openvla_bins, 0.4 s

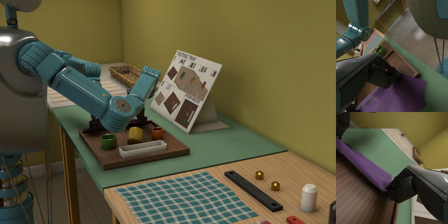R -113 25 1792, 2 95 31, -34 -29 89, 0, tips 13 35 123, 21 45 124, 4 47 122. L -285 50 1722, 3 96 29, -34 -26 90, 0, tips 16 -45 121, 21 -55 125, 3 -48 124. Base. Camera 1400, -2 -96 -30

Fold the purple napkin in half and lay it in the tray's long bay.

135 133 113 128 128 128 0 128 128 128 128 128 128 128 128 128 135 133 113 128 128 128 0 128 128 128 128 128 128 128 128 128 128 128 128
